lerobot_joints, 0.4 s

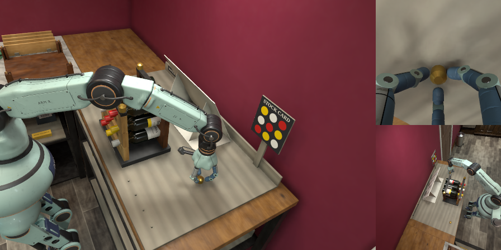R joints 31 62 50 3 63 -48, 578 -352 42, 1 0 -100, 96 27 1, 31, tips 0 -23 146, 20 12 146, -20 11 146. Torso joints 311. Base. Camera 121 -854 868, 44 62 -65, 86 -50 11
{"j1.pos": 30.9, "j2.pos": 62.1, "j3.pos": 50.2, "j4.pos": 3.1, "j5.pos": 62.8, "j6.pos": -47.7, "grip.pos": 22, "thumb_x.pos": 0.0, "thumb_y.pos": -23.4, "thumb_z.pos": 146.2, "index_x.pos": 20.5, "index_y.pos": 11.5, "index_z.pos": 146.3, "middle_x.pos": -20.2, "middle_y.pos": 11.4, "middle_z.pos": 146.1, "t1.pos": 311.1, "forward.pos": 0.0, "left.pos": 0.0, "turn_left.pos": 0.0}

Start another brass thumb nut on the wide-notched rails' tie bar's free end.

{"j1.pos": 30.9, "j2.pos": 63.2, "j3.pos": 49.9, "j4.pos": 2.9, "j5.pos": 62.5, "j6.pos": -47.7, "grip.pos": 23, "thumb_x.pos": 0.0, "thumb_y.pos": -23.2, "thumb_z.pos": 146.2, "index_x.pos": 21.4, "index_y.pos": 12.1, "index_z.pos": 146.3, "middle_x.pos": -20.4, "middle_y.pos": 11.2, "middle_z.pos": 145.4, "t1.pos": 311.1, "forward.pos": 0.0, "left.pos": -0.2, "turn_left.pos": 0.0}
